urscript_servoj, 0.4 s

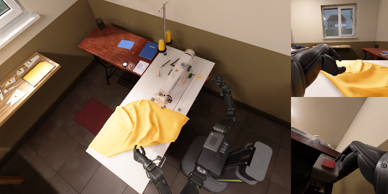R joints -24 42 72 101 -14 41 103, 315 -583 680, 96 25 15, -12 -14 98, 0, tips 17 37 67, 15 39 104, 5 37 63, -9 33 56, -18 32 51. L joints -9 121 53 92 105 -48 63, 501 285 908, 60 -56 -58, -80 -36 -48, 10, tips 13 -23 104, 13 -56 105, 5 -37 62, -8 -34 55, -18 -33 50. Torso joints 140. Base. Camera 255 342 1945, 35 -33 -88, -83 -55 -12
servoj([-0.4155, 0.7416, 1.2527, 1.7588, -0.2434, 0.7086, 1.8054]) # right
rq_move(255) # right
set_thumb([0.017, 0.037, 0.067]) # right
set_index([0.015, 0.039, 0.104]) # right
set_middle([0.005, 0.037, 0.063]) # right
set_ring([-0.009, 0.033, 0.056]) # right
set_little([-0.018, 0.032, 0.051]) # right
servoj([-0.1533, 2.1112, 0.9322, 1.6025, 1.8242, -0.8410, 1.0984]) # left
rq_move(222) # left
set_thumb([0.013, -0.023, 0.104]) # left
set_index([0.013, -0.056, 0.105]) # left
set_middle([0.005, -0.037, 0.062]) # left
set_ring([-0.008, -0.034, 0.055]) # left
set_little([-0.018, -0.033, 0.050]) # left
set_torso([0.140])
set_base([0.000, 0.000, 0.0000])

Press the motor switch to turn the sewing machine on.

servoj([-0.3867, 0.7575, 1.2218, 1.7451, -0.2442, 0.7026, 1.7847]) # right
set_thumb([0.017, 0.038, 0.068]) # right
set_index([0.015, 0.039, 0.105]) # right
set_little([-0.018, 0.032, 0.050]) # right
servoj([-0.1532, 2.1101, 0.9321, 1.6042, 1.8218, -0.8401, 1.1009]) # left
set_middle([0.005, -0.036, 0.062]) # left
set_base([0.000, 0.000, 0.0001])
